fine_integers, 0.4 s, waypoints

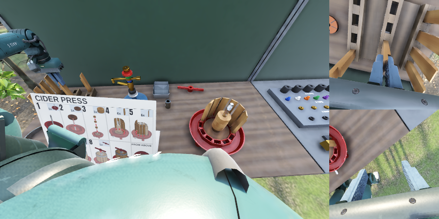R 338 -391 312, 27 0 -96, 0 -100 0, 66. L 369 717 146, -1 1 -100, -47 88 1, 7. Base. Head 22 50. Camera 100 28 536, 59 24 -77, 37 -93 0
33815,-39121,31151,-31129,31,-4225,6645,36878,71657,14586,7584,-30421,-135,681,0,0,0,3795,8797

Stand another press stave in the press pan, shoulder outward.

33833,-39138,31163,-31129,32,-4225,6645,36969,71077,19390,7177,-30524,-143,0,-10,12,0,3785,8782
